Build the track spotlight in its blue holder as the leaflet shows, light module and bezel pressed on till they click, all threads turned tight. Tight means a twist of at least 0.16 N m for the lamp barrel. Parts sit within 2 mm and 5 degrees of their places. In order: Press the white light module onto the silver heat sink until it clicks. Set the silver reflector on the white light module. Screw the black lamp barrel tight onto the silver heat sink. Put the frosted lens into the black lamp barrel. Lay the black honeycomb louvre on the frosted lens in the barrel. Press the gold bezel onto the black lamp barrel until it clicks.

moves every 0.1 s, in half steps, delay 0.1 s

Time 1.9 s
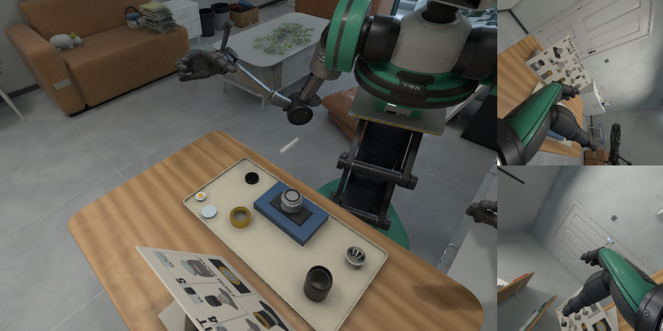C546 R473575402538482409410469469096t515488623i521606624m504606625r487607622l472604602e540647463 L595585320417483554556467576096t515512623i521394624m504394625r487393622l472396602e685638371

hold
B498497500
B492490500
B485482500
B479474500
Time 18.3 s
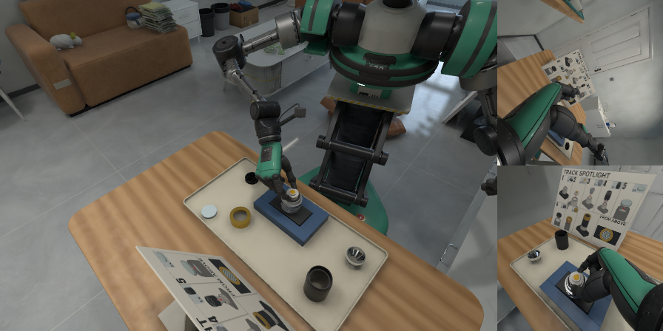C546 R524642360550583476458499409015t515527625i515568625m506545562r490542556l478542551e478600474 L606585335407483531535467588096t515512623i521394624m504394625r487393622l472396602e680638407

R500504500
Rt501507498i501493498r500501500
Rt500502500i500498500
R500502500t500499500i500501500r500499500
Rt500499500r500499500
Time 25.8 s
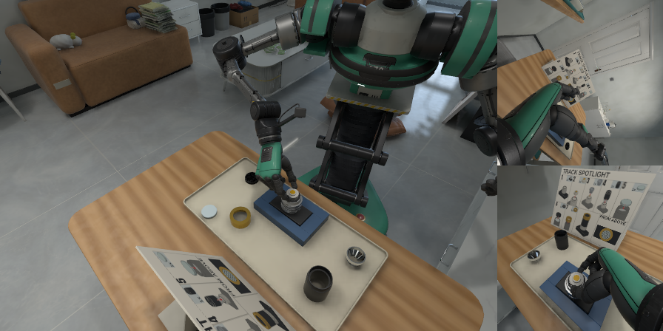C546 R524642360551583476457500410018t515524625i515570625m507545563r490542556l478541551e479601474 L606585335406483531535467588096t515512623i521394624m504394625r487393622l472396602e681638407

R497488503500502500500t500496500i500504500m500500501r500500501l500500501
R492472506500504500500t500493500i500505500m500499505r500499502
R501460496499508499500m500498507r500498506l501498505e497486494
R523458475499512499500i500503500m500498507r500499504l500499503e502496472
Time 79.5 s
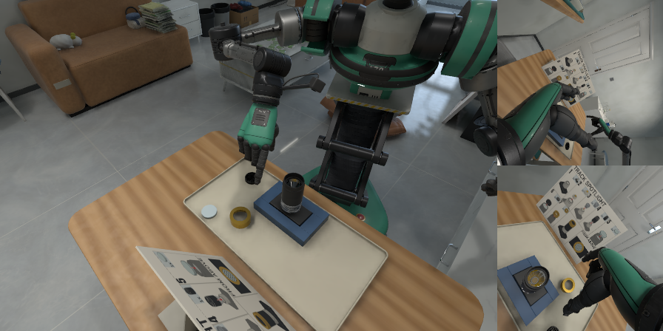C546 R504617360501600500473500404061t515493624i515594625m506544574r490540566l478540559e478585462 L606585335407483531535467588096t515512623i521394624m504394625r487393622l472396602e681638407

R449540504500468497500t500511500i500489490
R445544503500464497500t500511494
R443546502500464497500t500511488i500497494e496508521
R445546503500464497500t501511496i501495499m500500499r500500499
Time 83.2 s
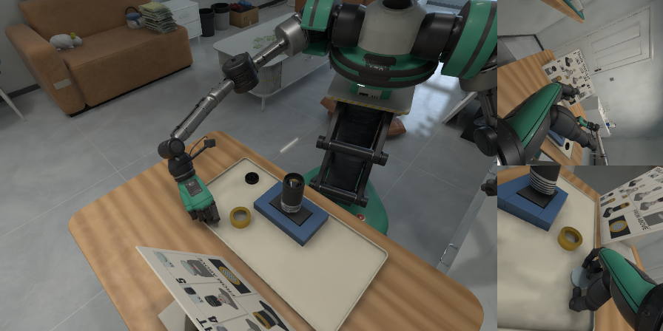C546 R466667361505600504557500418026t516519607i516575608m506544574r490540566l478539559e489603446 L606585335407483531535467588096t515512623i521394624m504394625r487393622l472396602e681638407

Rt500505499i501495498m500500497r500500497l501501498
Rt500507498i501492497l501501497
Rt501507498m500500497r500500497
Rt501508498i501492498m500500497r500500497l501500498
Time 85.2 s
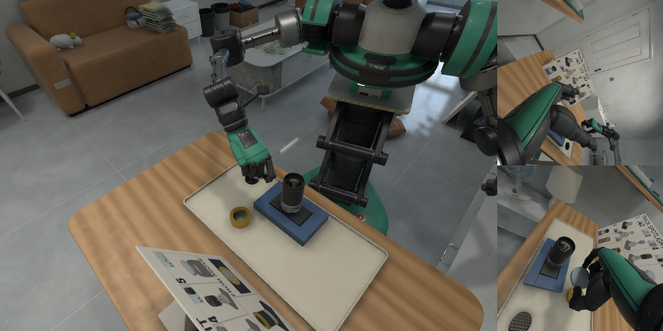C546 R504628365505600504557500418025t516520606i516575607m506545562r490543556l478542551e478590464 L606585335407483531535467588096t515512623i521394624m504394625r487393622l472396602e680638407

R506494500
hold
hold
R518500495496500504500
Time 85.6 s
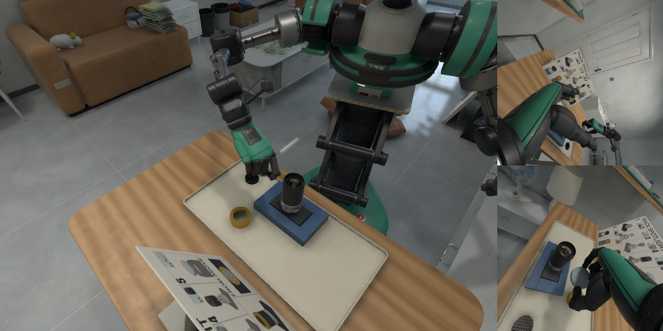C546 R505627365505600504557500418025t516520606i516575607m506545562r490543556l478542551e478590464 L605585335407483531535467588096t515512623i521394624m504394625r487393622l472396602e680638407

R538500489492500512500
R553500484489500514500
R559498481489500517500
R560502483488500519500
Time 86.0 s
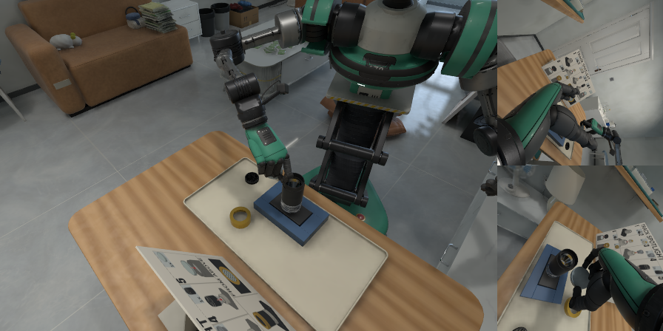C546 R515627361495600497557500418025t516520606i516575607m506545562r490543556l478542551e479590462 L606585335407483531535467588096t515512623i521394624m504394625r487393622l472396602e680638407

R555504486488500516500
R539508493491500513500
R524512501493500510500e500496497
R513512504
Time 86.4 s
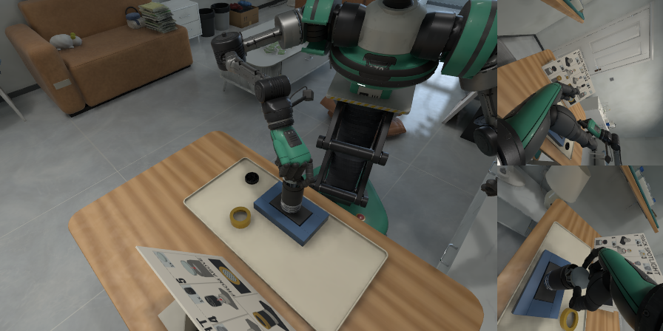C546 R523629359485598490557500418025t517520606i516575607m506545562r490543556l478542551e479590459 L606585335407483531535467588096t515512623i521394624m504394625r487393622l472396602e680638407

R506508503
R503506503
R503502503
R503502503
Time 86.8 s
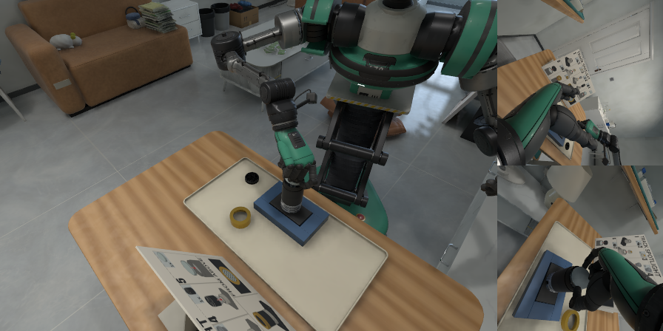C546 R524630360485598489557500418025t517520606i516575607m506545562r490543556l478542551e479590459 L606585335407483531535467588096t515512623i521394624m504394625r487393622l472396602e680638407

R503500503
R501502501504500493500
R500502503509500484500
R499502501512500481500
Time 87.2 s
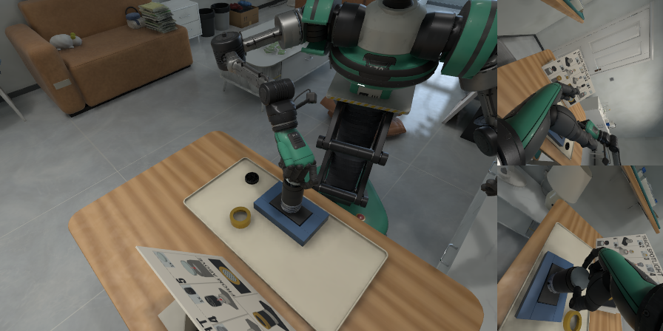C546 R525631360490599493557500418025t516520606i516575607m506545562r490543556l478542551e479591459 L606585335406483531535467588096t515512623i521394624m504394625r487393622l472396602e680638407

R499504499514498480500
R499506499516498477500
R499506499518500475500
R497506500514500483500
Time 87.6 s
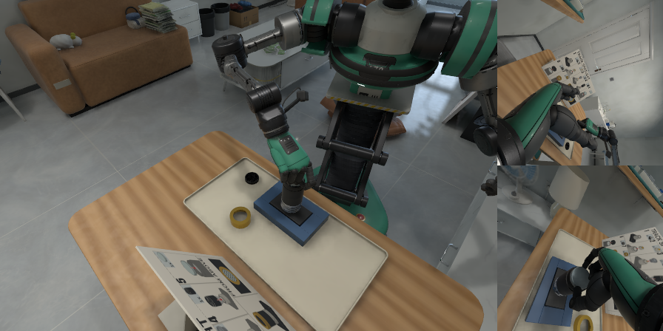C546 R525631360507600504557500418025t516520606i516575607m506545562r490543556l478542551e481592457 L606585335406483531535467588096t515512623i521394624m504394625r487393622l472396602e680638407

R499508499508500488500
hold
hold
hold
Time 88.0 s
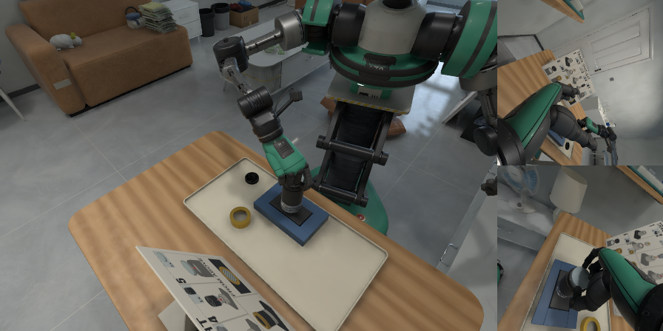C546 R525631360512599508557500418025t516520606i516575607m506545562r490543556l478542551e481593456 L606585335407483531535467588096t515512623i521394624m504394625r487393622l472396602e680638407

Rt500506499i501494499
Rt500502500i500498500
Rt500499500i500501500
hold
Rt500498501i500502500
Rt500497502i500502501
Rt499495504i499504503
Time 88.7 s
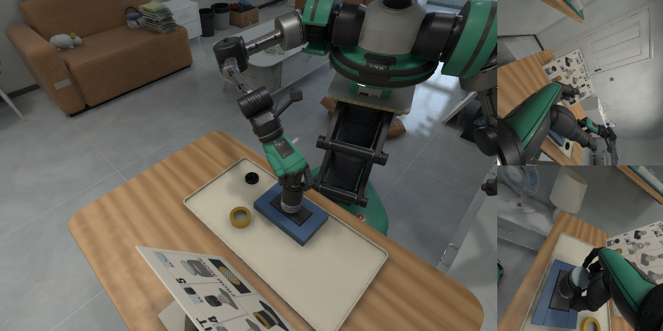C546 R525631360512599508557500418027t516519606i516578608m506545562r490543556l478542551e481593456 L606585335407483531535467588096t515512623i521394624m504394625r487393622l472396602e680638407

Rt499494504
Rt499493504
Rt500492504
Rt500492504
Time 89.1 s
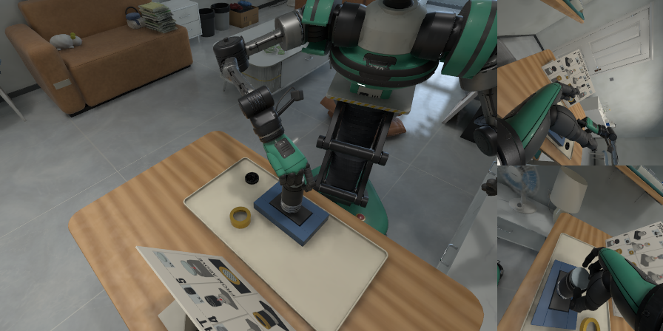C546 R525631360512599508557500418030t515518608i515580610m506545562r490543556l478542551e481593455 L606585335407483531535467588096t515512623i521394624m504394625r487393622l472396602e681638407

Rt500492504
R496510504500502500500t500491504
R490502505500514497500t500490504
R482490505498528496500t500490503
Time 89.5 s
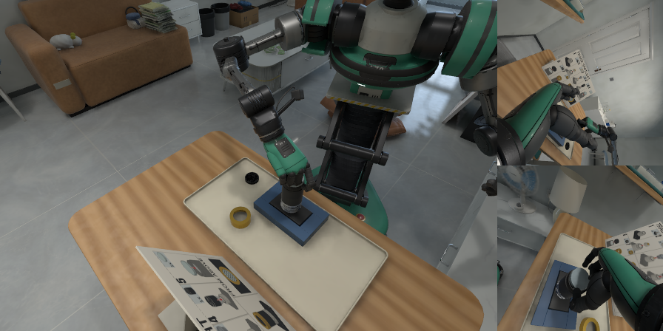C546 R525630360512599508554500416032t515516610i515580610m506545562r490543556l478542551e481592456 L606586335407483531535467588096t515512623i521394624m504394625r487393622l472396602e681638407

R474480516496542493500t500491502
R467472532493554490500t500497500m500499502r500499501l500499501
R465472546493560490500t500504498m500499506r500500503l500500503
R464480554493560490500t500505498m500498507r500499504l500499503
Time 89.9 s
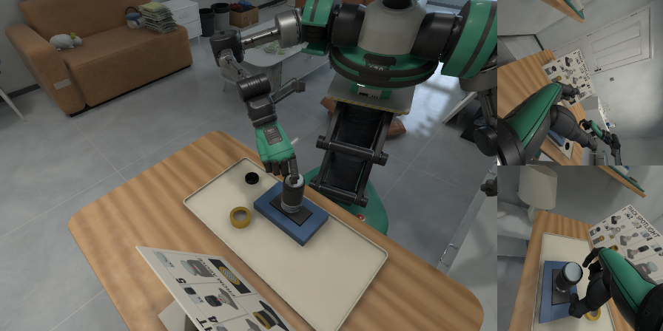C546 R518625366519598498519494402038t515509611i515580610m506544565r490543557l478541552e476590470 L605585335407483531535467588096t515512623i521394624m504394625r487393622l472396602e680638407

R465490555493560490500t500504498m500499507r500498507l501498506
R466498553495560490500t500500501i500501502m500500506
R469510551495560490500t500499502r500500503l500500503
R472520545495560490500i500501502r500500502l500500502
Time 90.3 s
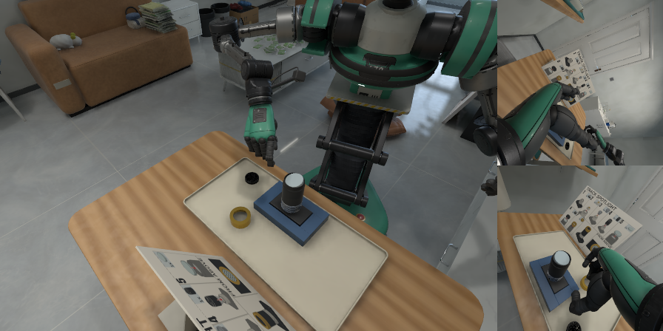C546 R511625376522596483474489404035t515512611i515581612m506543573r490541564l478539558e475586488 L606585335407483531535467588096t515512623i521394624m504394625r487393622l472396602e680638407

R476536540495560490500m500500501r500500502
R480548536494562489500m500500501
R483556533494562489500r500499501
R483560530495560490500e501512499
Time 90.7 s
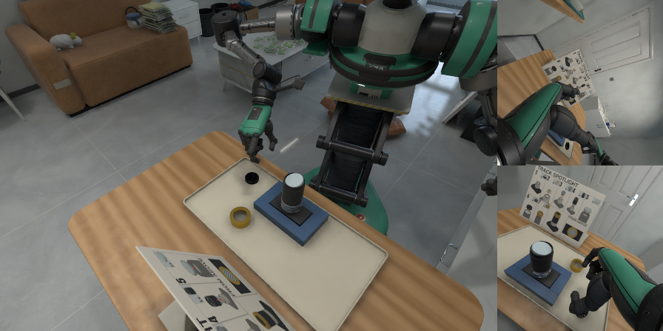C546 R506634384519593469434489426036t515512612i515582613m506543574r490541566l478539559e476587496 L606585335407483531535467588096t515512623i521394624m504394625r487393622l472396602e680638407

R483562530495560490500
R483560530495562490500
R484562532495562490500
R485562530494560492500
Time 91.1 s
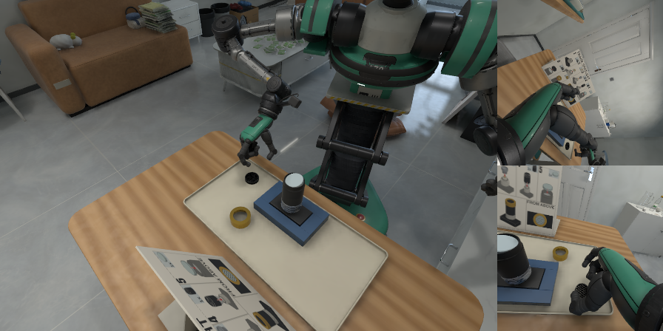C546 R502647390510590458408493462036t515512612i515582613m506543574r490540566l478539559e477592493 L606585335406483531535467588096t515512623i521394624m504394625r487393622l472396602e680637407

R485562530495560490500
R484560529497558492500
R488548522498546493500e506530470
R492534514498532496500
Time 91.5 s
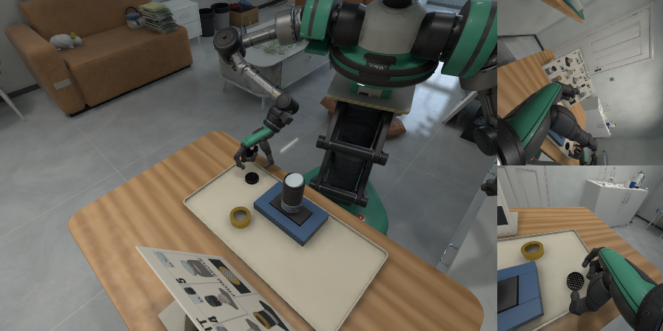C546 R499659396498588453400499501036t515512612i515582613m506543574r490540566l478539559e478600487 L605585335406483531535467588096t515512623i521394624m504394625r487393622l472396602e680637407

R496516507499518499500
hold
hold
R497508489
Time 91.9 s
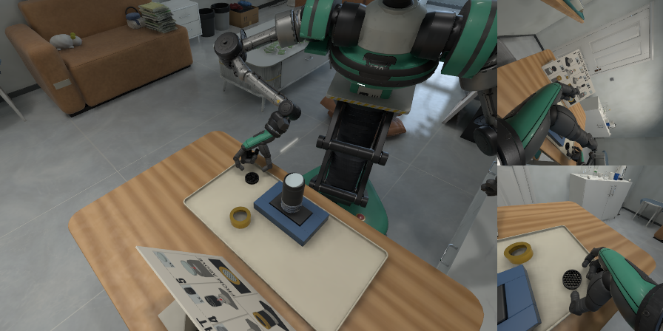C546 R498661397495588453400500509036t515512612i515582613m506543574r490540566l478539559e479601485 L606585335406483531535467588096t515512623i521394624m504394625r487393622l472396602e680637407

R495516479
R495520479
R497520486
R500520492
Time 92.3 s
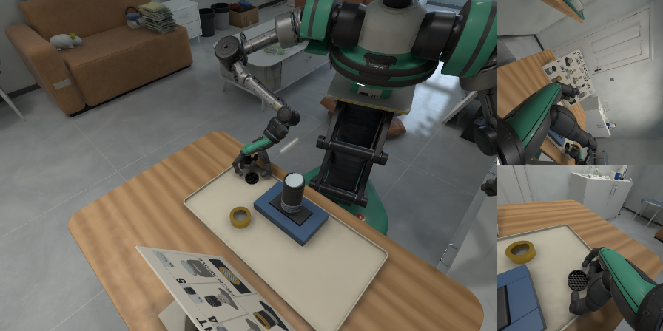C546 R497665393495588453400500509036t515512612i515582613m506543574r490540566l478539559e479604482 L606585335406483531535467588096t515512623i521394624m504394625r487393622l472396602e680637407

R500518494
R500510497
R500508500501500499500
hold
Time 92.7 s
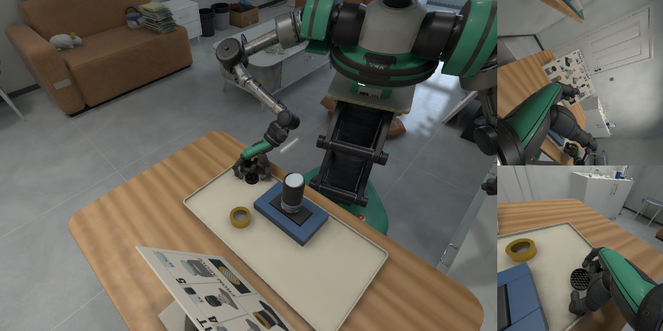C546 R497666392496588453400500509036t516512611i516582612m506543574r490540566l478539559e480605482 L606585335407483531535467588096t515512623i521394624m504394625r487393622l472396602e680637407

hold
Rt500503497i500497496
Rt500505495i500495495
Rt500505496i501495496
R500500500t500505498i501496499
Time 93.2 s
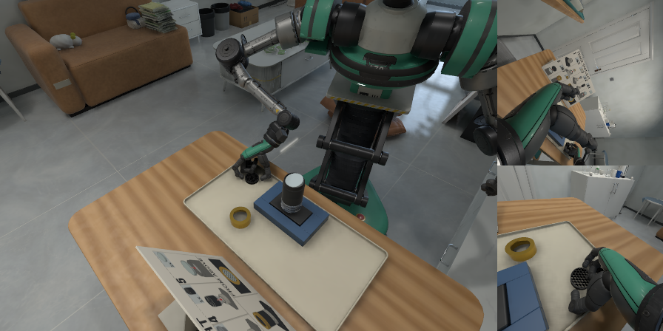C546 R497667392496588453400500509030t516516607i516578608m506543574r490540566l478539559e480605482 L606586335406483531535467588096t515512623i521394624m504394625r487393622l472396602e680637407

Rt501505500i501495500
Ri500495500
Rt500502499i500498499
Rt500505498i501495498m500500497r500500498l501500498
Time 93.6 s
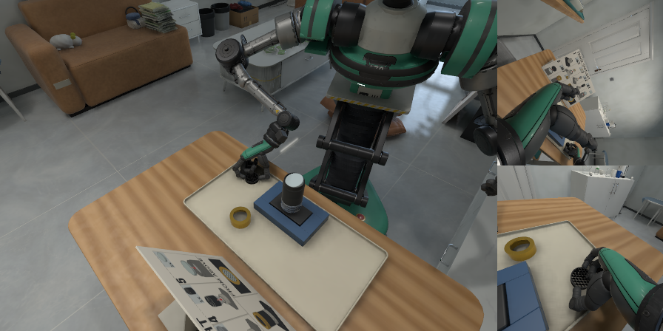C546 R497667392496588453400500509026t517519607i516575608m506543574r490540566l478539559e480605482 L606585335407483531535467588096t515512623i521394624m504394625r487393622l472396602e680637407

Rt499508498i501493497r500500497
Rm500500497l501501497
Rt500508499i501492498m500500497r500500497
Rm500500497r500500497l501500498
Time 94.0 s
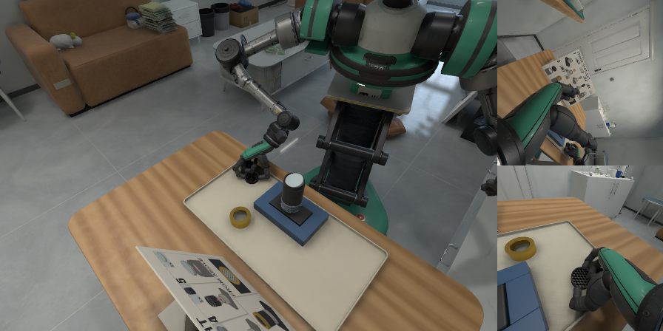C546 R497667392496588453400500509025t516519606i516575607m506543571r490540563l479540557e480605482 L606585335406483531535467588096t515512623i521394624m504394625r487393622l472396602e680637407

Rt501508498m500500497l500500498
Rm500500497r500500497l500500498
hold
Rm500500497r500501497l500501498
hold
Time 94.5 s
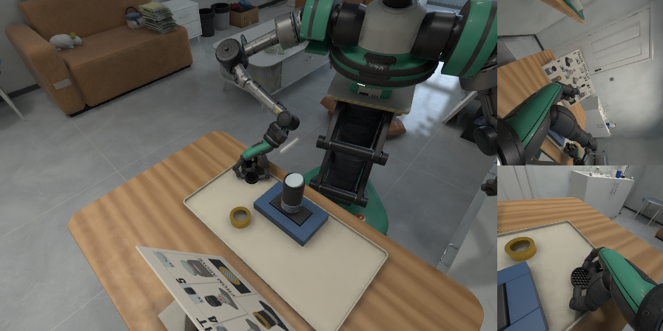C546 R497667392496588453400500509025t516519607i516575607m506543565r490540558l479540553e480605482 L606585335406483531535467588096t515512623i521394624m504394625r487393622l472396602e680637407

R500498500
R500486500500492500500m500501498r500501499l500501498
R500472500500486500500
R503462494500480500500
R507456487500474500500m500501499r499501499
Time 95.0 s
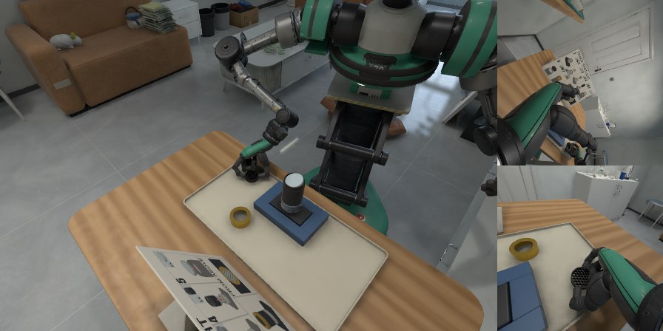C546 R497663392499588453400500502025t516520607i516575607m506544563r490542557l478542551e479602484 L606585335407483531535467588096t515512623i521394624m504394625r487393622l472396602e680637407

R513450477500470500500
R520446470500468500500
R523444467499466499500
R523446467499464499500
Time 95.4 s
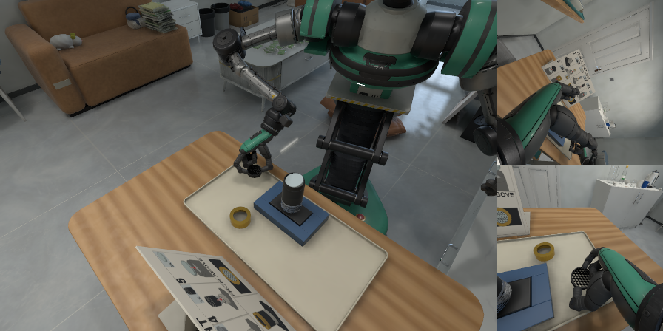C546 R501652386509588454402500480026t516520607i516575607m506545563r490542556l478542551e477597486 L606585335407483531535467588096t515512623i521394624m504394625r487393622l472396602e680637407

R523444467500464500500e493474499
R523444467500464500500
R524444465499464499500
R524444465499466499500
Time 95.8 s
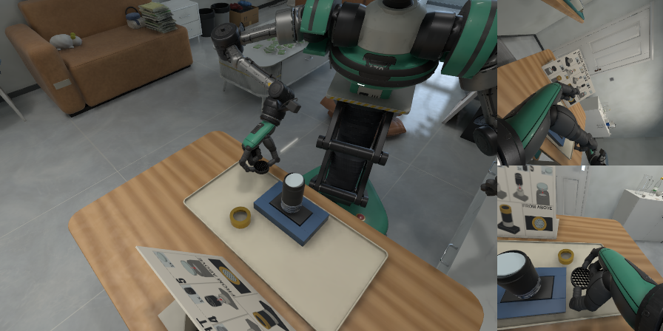C546 R507641379521588459411500454026t516520607i516575607m506545563r490542556l478542551e476592486 L606585335407483531535467588096t515512623i521394624m504394625r487393622l472396602e680638407

R523444467499466499500
R520448467500466500500
R516458474500474500500
R511472483499482499500
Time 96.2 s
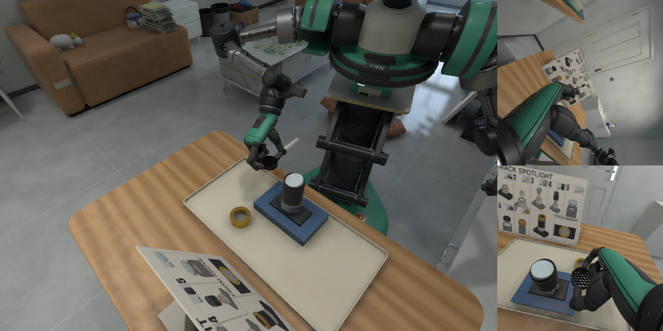C546 R512629372531589465425500434026t516520607i516575607m506545563r490542556l478542551e476590482 L606585335406483531535467588096t515512623i521394624m504394625r487393622l472396602e680638407

R507486493499490499500
R503494497
hold
R500500500
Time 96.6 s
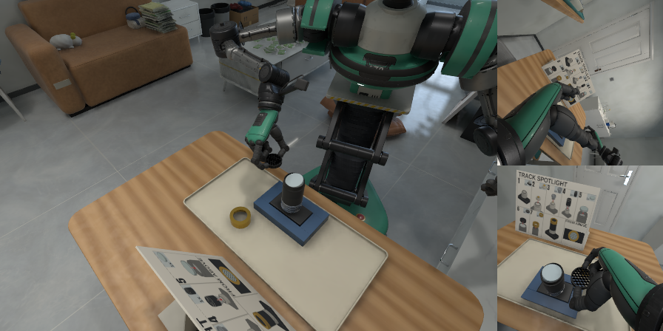C546 R513627371533588467429500429026t516520607i516575607m506545563r490542556l478542551e476590482 L606585335406483531535467588096t515512623i521394624m504394625r487393622l472396602e680638407

R501500499501500501500
R511500491504500504500
R522500479509500508500
R534502466513500512500e509506423
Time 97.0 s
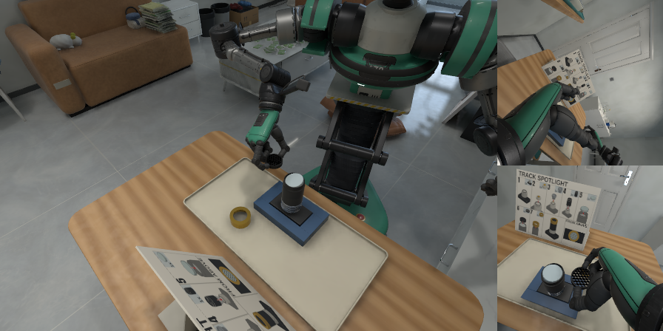C546 R514627370531590468429500429026t516520607i516575607m506545563r490542556l478542551e476591477 L605585335406483531535467588096t515512623i521394624m504394625r487393622l472396602e680638407

R543502460517500516500
R543500463517500516500
R537502469515500514500
R526508478510500512500
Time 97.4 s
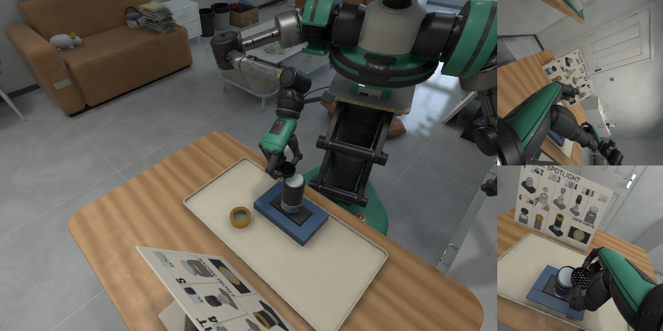C546 R522628362521596480429501429026t516520607i516575607m506545563r490542556l478542551e480592458 L606586334406483531535467588096t515512623i521394624m504394625r487393622l472396602e680638407

R517512485507500510500
R508512491
R503508497
R501506499
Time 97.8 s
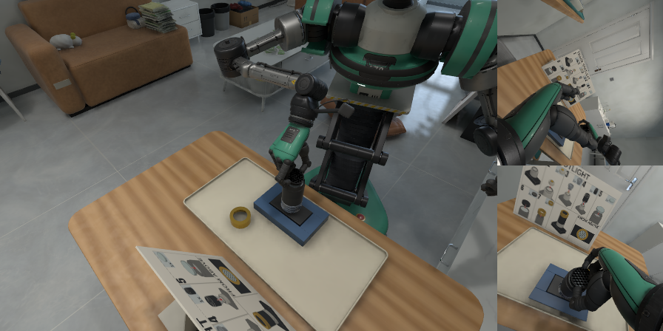C546 R525630359516597484429500429026t516520607i516575607m506545563r490542556l478542551e482593453 L606585335406483531535467588096t515512623i521394624m504394625r487393622l472396602e680638407

R503502497
R506500497
R504500498
R501502499493500493500
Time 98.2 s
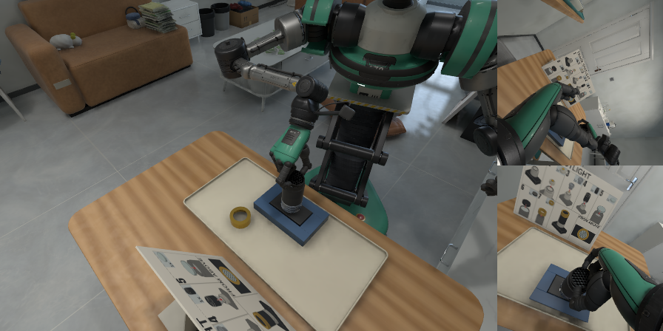C546 R526630359516597484429500429026t516520606i516575607m506545563r490542556l478542551e483593452 L606585335406483531535467588096t515512623i521394624m504394625r487393622l472396602e680638407

R500504500487500488500
R499504501484500485500
R499504501482500484500
R499506501482500484500
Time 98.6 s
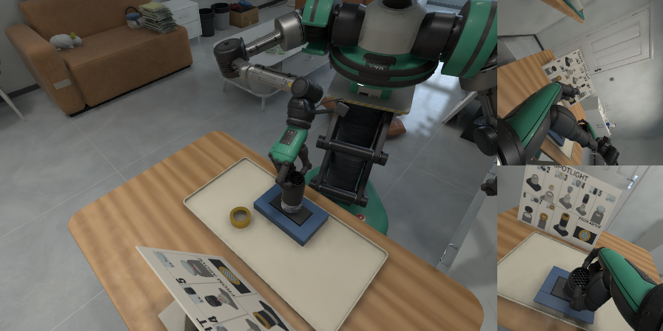C546 R526631359525594475429500429026t516519606i516575607m506545563r490542556l478542551e481596459 L605585335407483531535467588096t515512623i521394624m504394625r487393622l472396602e680638407

R499506501484500485500
R499506501490500490500
hold
hold
